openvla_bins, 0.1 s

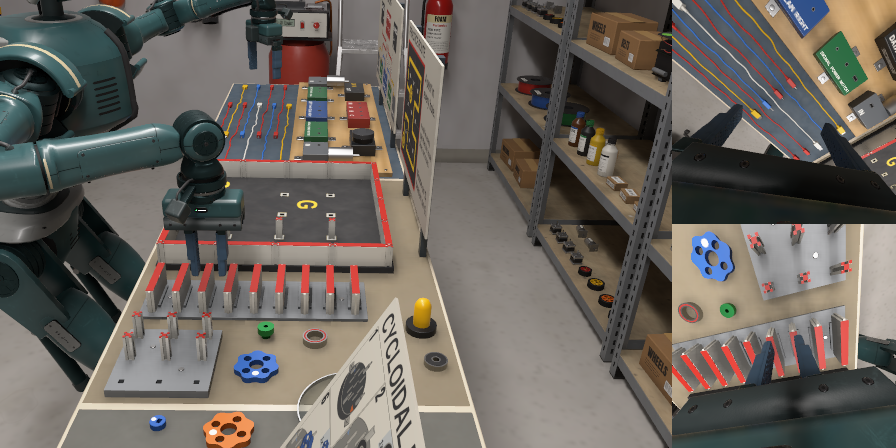R -193 65 999, -2 89 45, -100 -1 -2, 29. L -187 -406 1724, -3 89 45, 59 38 -72, 110. Base. Camera 1448, 3 -89 -45

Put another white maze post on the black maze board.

117 134 115 128 128 128 68 128 128 128 128 128 128 255 128 128 128
